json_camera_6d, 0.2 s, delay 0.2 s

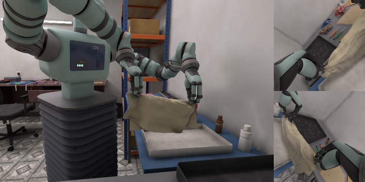R -7 9 469, -2 98 19, 44 18 -88, 0, tips 13 36 103, 19 46 105, 4 47 104. L 194 35 502, -1 98 19, -13 -19 97, 0, tips 13 -37 103, 18 -47 105, 4 -47 104. Base. Camera 308, 1 -98 -19
{"right": {"position": [-0.007, 0.009, 0.469], "rotation": [0.898, -0.064, 0.436, 0.440, 0.178, -0.880], "gripper": 0.000, "thumb": [0.013, 0.036, 0.103], "index": [0.019, 0.046, 0.105], "middle": [0.004, 0.047, 0.104]}, "left": {"position": [0.194, 0.035, 0.502], "rotation": [-0.991, 0.018, -0.129, -0.130, -0.189, 0.973], "gripper": 0.000, "thumb": [0.013, -0.037, 0.103], "index": [0.018, -0.047, 0.105], "middle": [0.004, -0.047, 0.104]}, "base": [0.000, 0.000, 0.000]}

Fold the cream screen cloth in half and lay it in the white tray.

{"right": {"position": [0.035, 0.012, 0.467], "rotation": [0.891, -0.069, 0.449, 0.454, 0.179, -0.873], "gripper": 0.000, "thumb": [0.014, 0.044, 0.100], "index": [0.018, 0.038, 0.102], "middle": [0.004, 0.045, 0.103]}, "left": {"position": [0.237, 0.038, 0.501], "rotation": [-0.991, 0.020, -0.130, -0.131, -0.188, 0.973], "gripper": 0.000, "thumb": [0.014, -0.044, 0.100], "index": [0.018, -0.040, 0.102], "middle": [0.004, -0.046, 0.104]}, "base": [0.000, 0.000, -0.001]}
